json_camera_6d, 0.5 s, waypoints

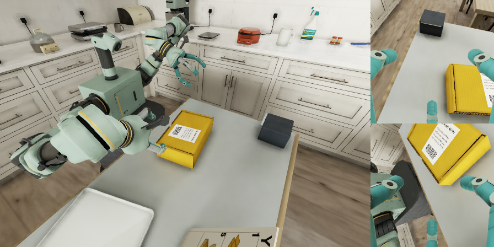R -109 35 507, 18 8 98, -16 99 -5, 89, tips 0 -53 147, 45 26 147, -45 26 147. L 46 -221 746, 77 63 7, -6 17 -98, 109, tips 0 63 147, 54 -31 147, -54 -32 147. Base. Camera 555, -1 -76 -64
{"right": {"position": [-0.109, 0.035, 0.507], "rotation": [0.971, 0.148, -0.189, -0.160, 0.986, -0.049], "gripper": 0.089, "thumb": [0.000, -0.053, 0.147], "index": [0.045, 0.026, 0.147], "middle": [-0.045, 0.026, 0.147]}, "left": {"position": [0.046, -0.221, 0.746], "rotation": [0.631, -0.757, -0.170, -0.057, 0.173, -0.983], "gripper": 0.109, "thumb": [0.000, 0.063, 0.147], "index": [0.054, -0.031, 0.147], "middle": [-0.054, -0.032, 0.147]}, "base": [0.000, 0.000, 0.000]}

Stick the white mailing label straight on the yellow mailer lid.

{"right": {"position": [-0.166, 0.050, 0.470], "rotation": [0.971, 0.150, -0.185, -0.161, 0.986, -0.051], "gripper": 0.110, "thumb": [0.000, -0.063, 0.147], "index": [0.054, 0.031, 0.147], "middle": [-0.055, 0.031, 0.146]}, "left": {"position": [0.046, -0.221, 0.746], "rotation": [0.631, -0.757, -0.169, -0.056, 0.173, -0.983], "gripper": 0.110, "thumb": [0.000, 0.063, 0.147], "index": [0.054, -0.031, 0.147], "middle": [-0.054, -0.032, 0.147]}, "base": [0.000, 0.000, 0.000]}
